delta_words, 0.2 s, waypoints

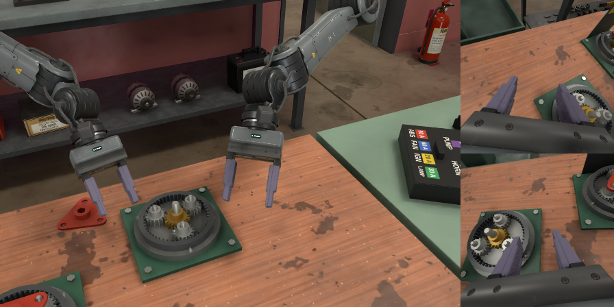R -215 568 601, 41 67 -62, -84 1 -54, 52. L 32 524 570, -16 67 -73, -98 -1 22, 66. Base. Camera 658, 0 60 80, 100 0 0

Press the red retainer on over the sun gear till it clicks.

R left 31 down 1 away 20 cw 9 L right 7 down 6 near 2 tipaway 0 open 4 B500500500
